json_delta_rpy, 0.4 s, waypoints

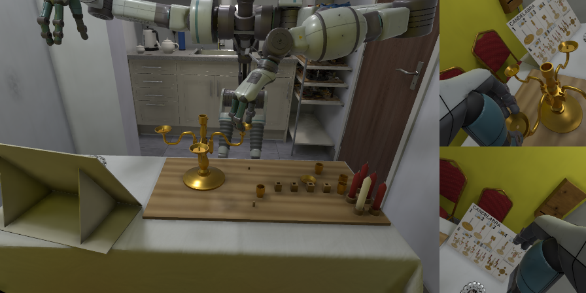R 604 -510 486, 0 0 -100, 100 0 0, 119, tips 21 -14 152, 30 130 154, 6 130 155. L 616 52 245, -10 -4 -99, -89 46 7, 32, tips 21 -32 153, 34 -82 154, 9 -86 154. Base. Camera 1419 96 565, -88 -14 -46, -16 99 1

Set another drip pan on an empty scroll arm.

{"right": {"position": {"x": -0.1, "y": 0.1, "z": 0.1}, "index": {"index_x": 0.0, "index_y": -0.1, "index_z": 0.0}, "middle": {"middle_x": 0.0, "middle_y": -0.1, "middle_z": 0.0}}, "left": {"position": {"x": -9.4, "y": -1.7, "z": -3.1}, "rotation": {"roll": -3.4, "pitch": -2.0, "yaw": 0.5}, "grip": 0.14, "thumb": {"thumb_x": 2.7, "thumb_y": -22.1, "thumb_z": -6.1}, "index": {"index_x": -1.6, "index_y": 7.6, "index_z": -2.0}, "middle": {"middle_x": -0.4, "middle_y": 11.6, "middle_z": -4.1}}, "base": {"forward": 0.1, "left": 0.1, "turn_left": 0.0}}
